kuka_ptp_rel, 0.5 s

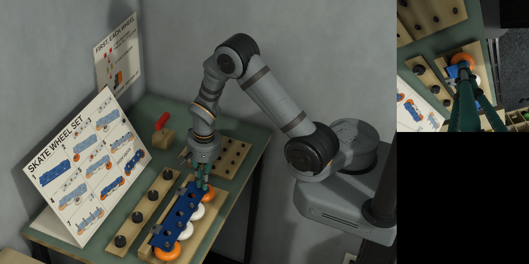R joints -61 73 47 118 -5 18 50, 455 66 66, -1 0 -100, -92 -40 1, 8. Torso joints 900. Base. Camera -27 1135 1304, 32 -68 -66, -90 -43 1

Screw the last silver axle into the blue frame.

PTP_REL {A1 -3.96, A2 4.60, A3 0.73, A4 -2.55, A5 -0.25, A6 1.81, A7 56.28}
GRIP(0.0)
